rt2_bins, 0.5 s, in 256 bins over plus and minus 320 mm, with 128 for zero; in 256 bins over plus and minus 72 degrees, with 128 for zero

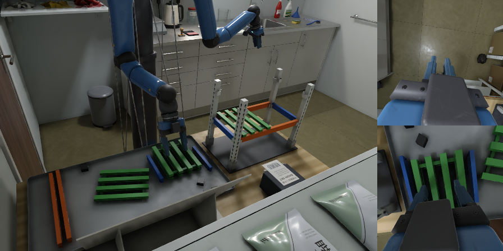R 476 -270 67, 42 -13 -90, -29 -96 0, 68. L 192 690 244, 10 37 -92, 95 -31 -2, 22. Base. Camera 1064 -825 730, -57 60 -56, 70 71 5

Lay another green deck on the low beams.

0 128 128 126 128 128 128 71 128 128 128 128 128 128 197 128 128 128
